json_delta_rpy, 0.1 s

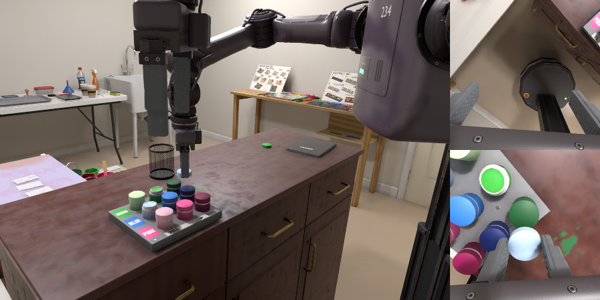R 523 -181 91, 0 0 -100, 25 -97 0, 39. L 450 245 342, 0 0 -100, 0 -100 0, 110. Base. Camera 355 632 429, 7 -95 -32, -100 -8 3

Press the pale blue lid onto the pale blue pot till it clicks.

{"right": {"position": {"x": 8.7, "y": 22.5, "z": 1.1}, "grip": 0.27}, "left": {"position": {"x": 0.0, "y": 0.5, "z": -0.1}}}
